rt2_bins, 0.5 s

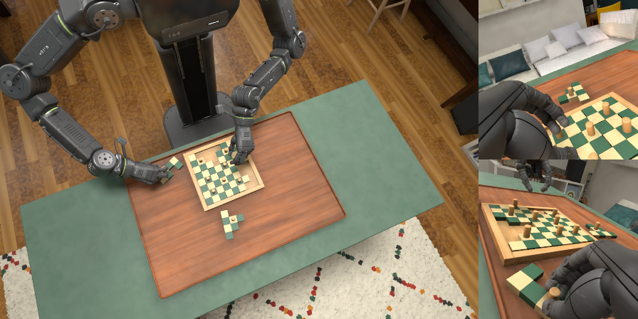R 364 -248 31, -19 44 -88, 76 64 15, 8, tips 13 29 104, 20 49 105, 5 50 105, -9 34 54, -18 33 48. L 437 -17 93, 16 -46 -87, -98 3 -19, 22, tips 12 -22 105, 20 -57 106, 6 -57 106, -8 -34 55, -18 -33 50. Base. Camera 742 -147 1008, -30 15 -94, 39 92 3

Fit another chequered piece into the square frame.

0 132 129 161 125 127 82 240 128 128 128 128 128 128 128 128 128 128 128 128 128 128 128 130 127 128 127 128 127 183 128 128 128 128 128 128 128 128 128 128 128 128 128 128 128 128 128 128
